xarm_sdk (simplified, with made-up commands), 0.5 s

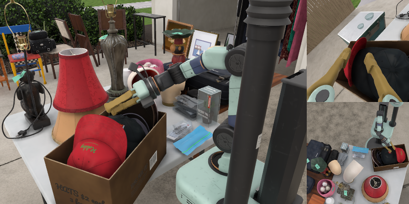R 336 220 1037, 42 80 -42, 50 -59 -63, 35. Camera -278 550 1399, 70 -56 -45, -63 -78 -2
arm.set_servo_cartesian([336.4, 220.0, 1036.5, -123.5, -40.7, -4.4])
arm.set_gripper_position(295)

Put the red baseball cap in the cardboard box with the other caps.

arm.set_servo_cartesian([339.0, 192.2, 1122.1, -123.5, -40.6, -4.4])
arm.set_gripper_position(513)
